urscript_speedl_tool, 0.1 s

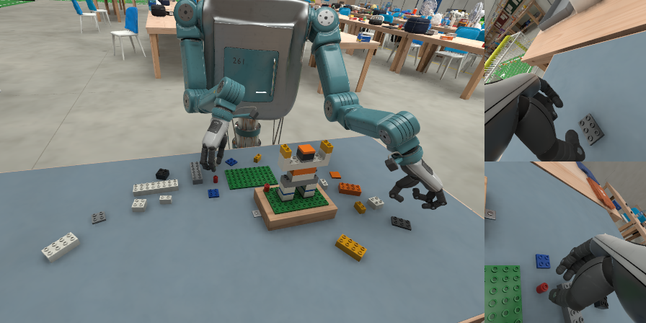R -59 455 630, 0 100 0, -49 0 -87, 25, tips 15 27 124, 24 66 126, 6 67 125. L 476 455 481, 0 100 0, -93 0 38, 27, tips 16 -18 106, 16 -76 107, 6 -44 74. Base. Camera 524, 3 57 82, 100 -6 0

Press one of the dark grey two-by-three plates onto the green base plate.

speedl(in_tool([0.000, 0.000, 0.000, 0.00, 0.00, 0.00]), a=5) # right
rq_move(189) # right
set_thumb([0.000, 0.000, 0.000]) # right
set_index([0.000, 0.000, 0.000]) # right
set_middle([0.000, 0.000, 0.000]) # right
speedl(in_tool([-0.001, 0.000, 0.003, 0.00, 0.00, 0.00]), a=5) # left
rq_move(182) # left
set_thumb([0.000, 0.000, 0.000]) # left
set_index([0.000, 0.000, 0.000]) # left
set_middle([0.000, 0.000, 0.000]) # left
set_base([0.000, 0.000, 0.00])
